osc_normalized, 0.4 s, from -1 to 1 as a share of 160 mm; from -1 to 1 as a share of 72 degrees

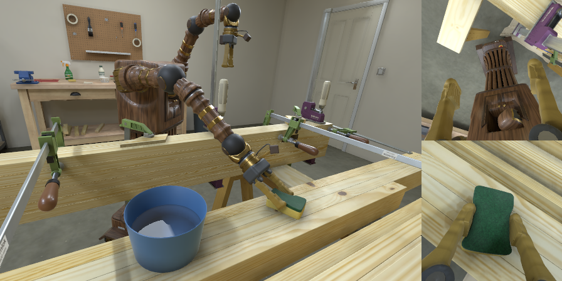R 728 -495 838, 80 -29 -53, -34 -94 0, 49. L 430 -27 1180, 0 0 -100, 0 -100 0, 100. Camera 668 -1054 1187, -26 90 -34, 95 30 6

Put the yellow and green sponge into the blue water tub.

[-0.105, -0.265, 0.123, 0.003, -0.003, 0.003, 0.04, 0.000, 0.000, 0.000, 0.000, 0.000, 0.000, -1.00]
